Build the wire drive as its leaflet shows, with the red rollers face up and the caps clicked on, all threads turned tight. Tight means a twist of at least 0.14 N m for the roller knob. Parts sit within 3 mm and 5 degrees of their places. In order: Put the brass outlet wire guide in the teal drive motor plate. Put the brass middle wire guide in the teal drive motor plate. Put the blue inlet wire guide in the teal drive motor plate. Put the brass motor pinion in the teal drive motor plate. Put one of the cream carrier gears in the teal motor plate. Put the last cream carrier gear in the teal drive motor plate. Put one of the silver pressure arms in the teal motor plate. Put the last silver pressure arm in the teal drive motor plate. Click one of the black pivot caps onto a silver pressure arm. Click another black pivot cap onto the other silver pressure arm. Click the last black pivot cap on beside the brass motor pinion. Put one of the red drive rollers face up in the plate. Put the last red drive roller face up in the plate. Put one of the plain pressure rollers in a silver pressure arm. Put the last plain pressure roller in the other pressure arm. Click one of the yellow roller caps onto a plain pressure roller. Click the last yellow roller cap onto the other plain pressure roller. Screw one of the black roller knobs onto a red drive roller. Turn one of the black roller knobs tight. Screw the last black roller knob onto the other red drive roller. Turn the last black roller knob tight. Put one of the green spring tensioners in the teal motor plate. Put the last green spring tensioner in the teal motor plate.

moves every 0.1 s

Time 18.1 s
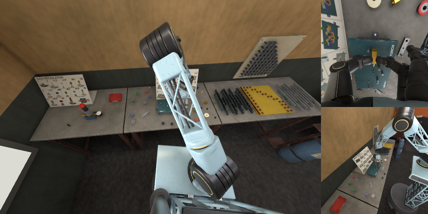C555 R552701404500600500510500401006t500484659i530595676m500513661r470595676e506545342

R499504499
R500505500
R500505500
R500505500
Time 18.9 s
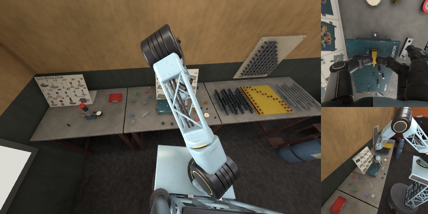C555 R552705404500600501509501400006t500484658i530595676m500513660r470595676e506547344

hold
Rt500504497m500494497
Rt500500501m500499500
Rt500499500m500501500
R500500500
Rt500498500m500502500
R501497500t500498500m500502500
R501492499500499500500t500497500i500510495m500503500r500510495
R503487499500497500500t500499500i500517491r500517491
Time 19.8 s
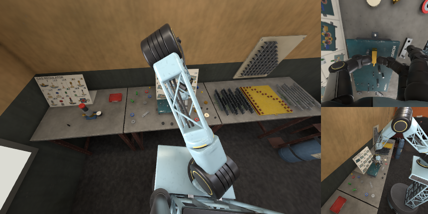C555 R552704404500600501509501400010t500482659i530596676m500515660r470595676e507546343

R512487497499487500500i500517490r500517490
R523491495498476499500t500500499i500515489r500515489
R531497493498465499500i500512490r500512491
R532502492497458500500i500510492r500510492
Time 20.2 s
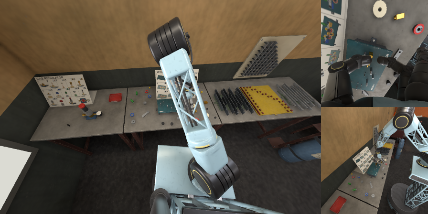C555 R560700402501600499541499409013t500481658i530618662m500517661r470618662e515542344

R531504492496454500500i500507495r500506495
R530505493496453500500r500503497
R527505493496452500500i500501499
R527505493495452501500
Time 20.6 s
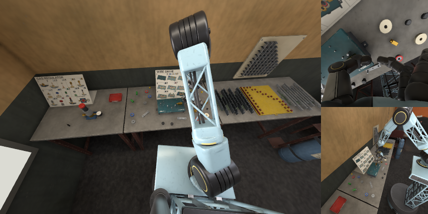C555 R573702399504600495589495455013t500481658i530624657m500517661r470624657e531539348

R528507493495453502500
R529508493495454502500
R528509493495457502500
R526510493495462502500
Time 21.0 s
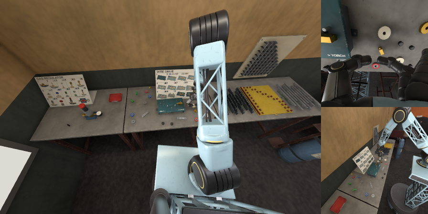C555 R584705396506599491598496521013t500481658i530624657m500517661r470624657e546539351

R523513494496471502500
R519514495497479502500
R510513497498488501500
R504511499499495500500
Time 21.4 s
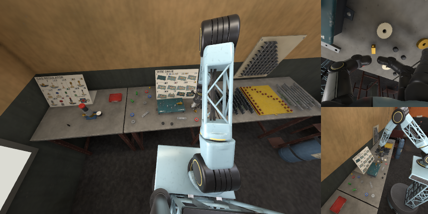C555 R592711394507599488585500552013t500481658i530624657m500517661r470624657e555542355

R500507500
hold
R500500500
hold
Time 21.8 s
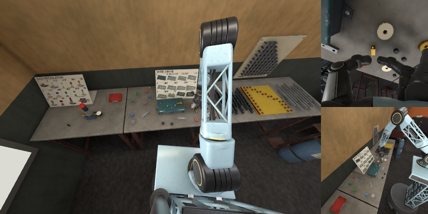C555 R592713394507599488585500553013t500481658i530624657m500517661r470624657e555543356

hold
hold
R499506499500498500500
R498513498500495500500
R498516498
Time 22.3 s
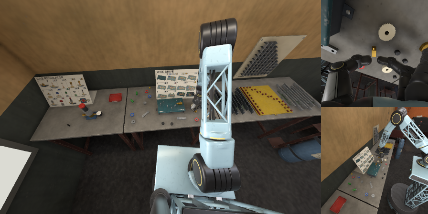C555 R592715394508599488583500556013t500481658i530624657m500517661r470624657e556545357

R499515499501497500500
R499511500
R500507500
R500503500
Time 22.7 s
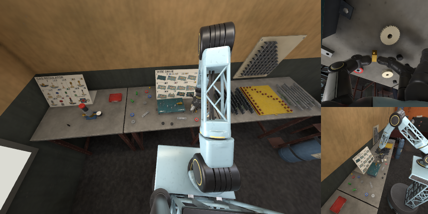C555 R592720393508599489581500558013t500481658i530624657m500517661r470624657e557548359

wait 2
Rt500502500m500498499
Rt500505500m500494499
Rm500495500
Rt500504500m500495500
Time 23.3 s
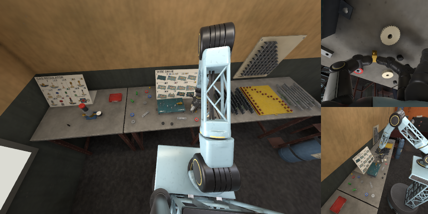C555 R592721393508599489582500558008t500483658i530624657m500514660r470624657e557548359

Rt500501499i500499501m500496498r500499501
Rt500501498i500495505m500495496r500495505
R500500500t500503498i500493506m500493496r500494505
R500494500i500493506m500495497r500493506
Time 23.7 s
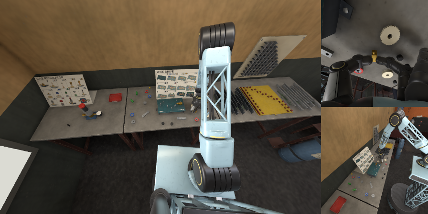C555 R592720393508599489582500558007t500483658i530619662m500513660r470619662e557548359

R499486500500499500500i500496503m500495498r500497503
R494474500500496500500t500505498i500496503m500494498r500501499
R486465502500491500500i500495503m500493497r500501499
R472463504499484500500t500505497i500494504m500492496r500498501
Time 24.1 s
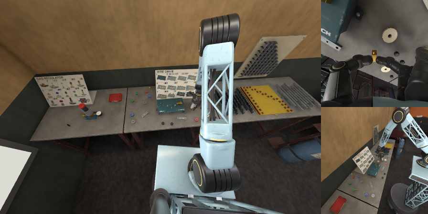C555 R588709394509599490576500565006t500484658i530613666m500513660r470616664e554541354

R459466506499478500500t500506497i500493505m500491496r500495504
R450473508500474500500i500492505m500490495r500493505e467481478
R448480508500473500500t500507496i500493504e469486481
R447486507499472500500t500508496i500495503m500489494r500497502e474490484
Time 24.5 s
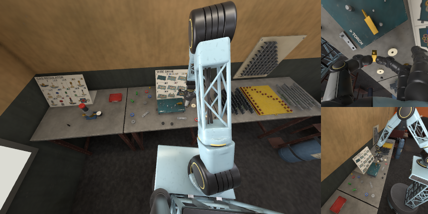C555 R568698397512599494547500588006t500484659i530605671m500513661r470609669e542532344

R447488507499471500500t500508495i500494503m500488493r500496502e478492486
R446489508500472500500i500493503r500495503e479493487
R445491508500474500500e480495489
R448495508500477500500i500495502r500494503
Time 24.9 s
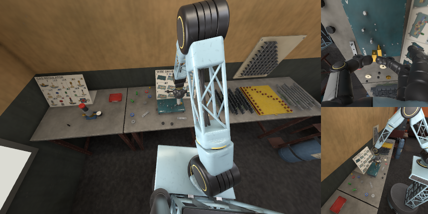C555 R545694400514599499509500600006t500484659i530598675m500513661r470605672e533529338

R453500507500481500500
R463508506500487500500r500496502
R474515504500491501500r500495502
R487515502
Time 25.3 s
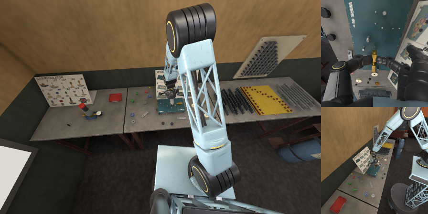C555 R531698402514599501490500600006t500484659i530596675m500513661r470598675e526532339

R497511500
R500505500i500499501r500497501
R500503500500499500500
hold
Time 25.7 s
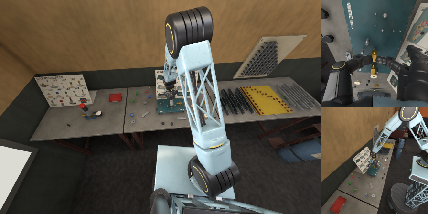C555 R530701403514599501489500599006t500484659i530595676m500513661r470595676e525534341

R500501499
hold
hold
hold
R500501500500501499500
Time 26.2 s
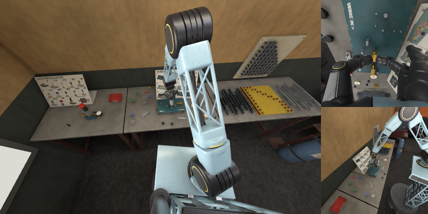C555 R530701402514599501490500599006t500484659i530595676m500513661r470594676e525534341

R500502499500501498500
R499504498500500498500
R500505499500500498500
R501505500
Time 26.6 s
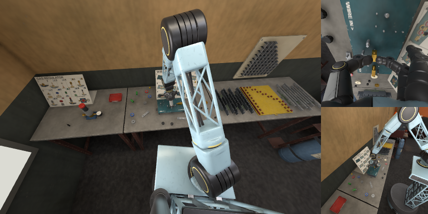C555 R530703402517599501490501600006t500484659i530595676m500513661r470594676e522535341

R500505500
R500505499
R500505499
R500504500
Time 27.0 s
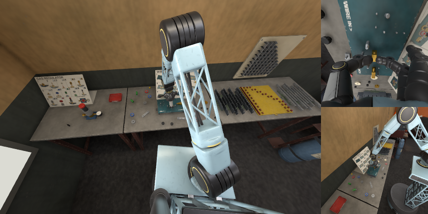C555 R530705402517599501490501600006t500484658i530595676m500513660r470594676e521537342

hold
hold
Rt500504498m500494497
R500500500t500500501m500499500
Rt500499500m500501500
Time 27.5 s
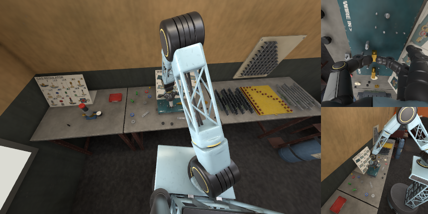C555 R530705402517599501490501600006t500483659i530595676m500513661r470594676e521537343

hold
R500499499t500498500m500502500
R501497500t500498500m500502500
R501492500t500496500i500511494m500505500r500511494
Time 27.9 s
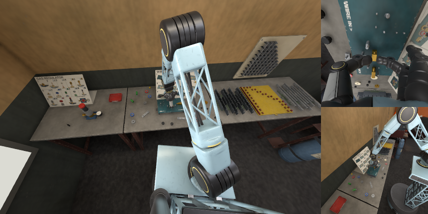C555 R530704402517599501490501600010t500482659i530595676m500515661r470595676e521537342

R504487501500502501500t500497499i500519489r500520489
R518484505501506502500i500520488
R535485511503511502500i500518488r500514491
R549490516506518504500i500511492r500512491
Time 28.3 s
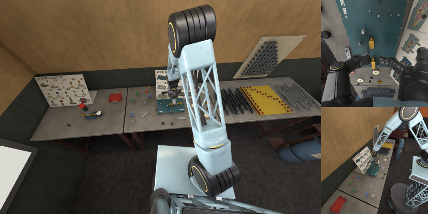C555 R540698405514599502501498600016t500479658i530619662m500519661r470616664e527533341

R554494518507523506500i500508494r500510492
R556496518508527507500
R556498518508528508500
R554499517508529510500i500501499e545500507
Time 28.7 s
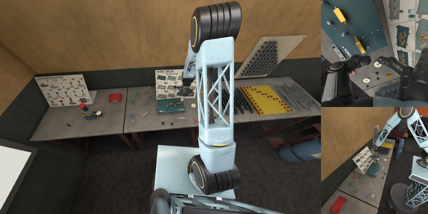C555 R563697413506599509540489591017t500479658i530624658m500519661r470624658e544531344

R554499517507529511500r500501499e541502507
R554499517507528512500e540505507
R554500518506527513500e541507507
R555500522506524513500e546510508
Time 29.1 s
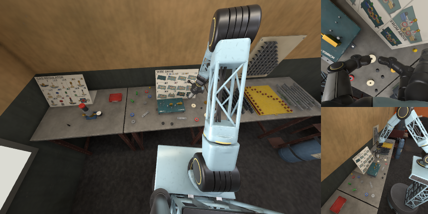C555 R585697421494598518574493566017t500479658i530624657m500519661r470624657e560534347

R555500527505521512500e549513508
R555499533504516509500e544518511
R552499540502511506500e537523514
R545499549501505503500e528529518
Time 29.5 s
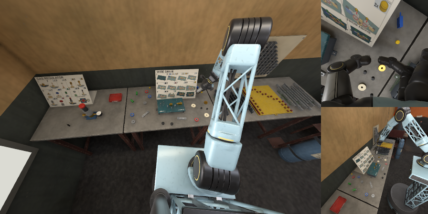C555 R607697436487596523587500549017t500479658i530624657m500519661r470625657e577541352

R539500555501502501500e519535523
R529502560e510540527
R520506562e506545528
R514514555e505547527
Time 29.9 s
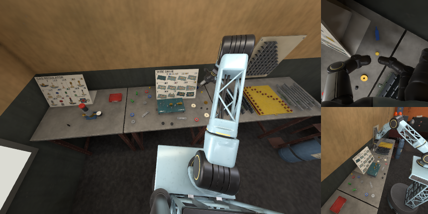C555 R618698460486596523587501548017t500479658i530624657m500519661r470625657e583558363

R510521544e505545523
R504526528e504536517
R497528515e502526511
R488523509e497516508
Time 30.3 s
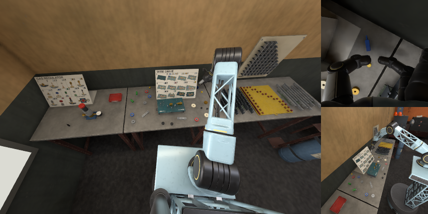C555 R619709471486596523587501548017t500479658i530624657m500519661r470625657e584574371

R483517507e493510506
R483511505e491505504
R486507502e492502503
R493502501e496500501
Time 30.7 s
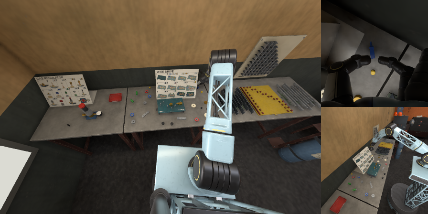C555 R613713473487596524587500548017t500479658i530624657m500519661r470625657e581578373

Re499499500
hold
hold
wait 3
R499500500
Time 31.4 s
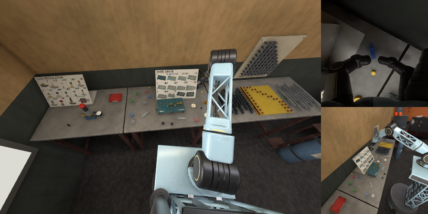C555 R613713473487596524587500548017t500479658i530624657m500519661r470625657e581577373

hold
R499499500
hold
hold
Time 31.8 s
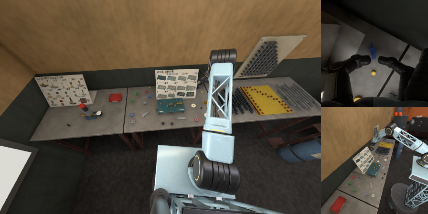C555 R612713473487596524587500548017t500479658i530624657m500519661r470625657e581577373

hold
R500507499
R499513498500501500500
R499516498
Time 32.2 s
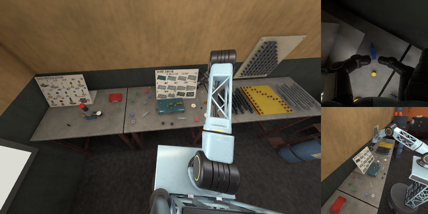C555 R612715473487596524588500548017t500479658i530624657m500519661r470625657e581579374

R499513499
R500510499
R500507500
R500504500
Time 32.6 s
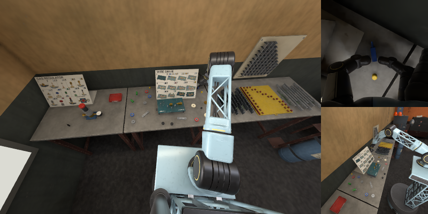C555 R612720472487596524588500548017t500479658i530624657m500519661r470625657e582581374

hold
hold
hold
Rt500503500m500496499
Rt500505500m500494499
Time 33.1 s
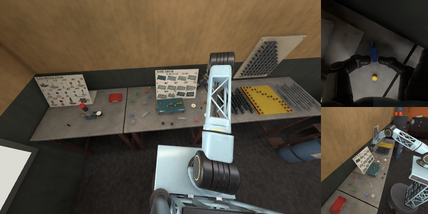C555 R612720472487596524588500548016t500480658i530624657m500518660r470625657e582582374

hold
Rt500504500m500495500
Rt500501500m500499500
Rt500501499i500499501m500496498r500498502
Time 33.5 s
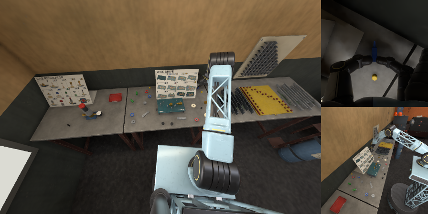C555 R612720473487596524588500548007t500483658i530624657m500514660r470625657e582581374

R500500500t500501498i500495504r500495505
Rt500503498i500494505m500495497r500493506
R500496500i500493505m500495498r500493506
R500489500t500504498i500492506m500494497
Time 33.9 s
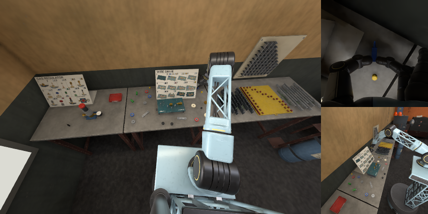C555 R612720472487596524588500548007t500483658i530618662m500513660r470618663e582581374

R506482499i500492506m500493497r500495504
R517478496t500505498i500493505
R522474494500502501500t500505497i500492505m500492496r500496503
R518466495500504501500t500506497i500493504m500491496r500497502
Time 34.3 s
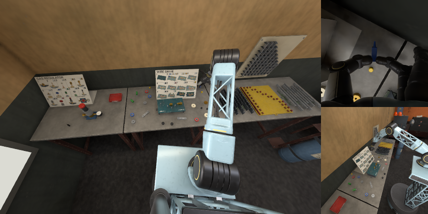C555 R618711471487596524588500547007t500483658i530609669m500513660r470614666e584576372

R507454494500508500500t500507497i500493504m500490495r500496502
R500442492500512500500t500507496i500493504m500489494r500496503e478459485
R495436485500515500500t500508496i500493504m500488494r500493504e470452480
R492439477499517500500i500494503r500493504e468449474
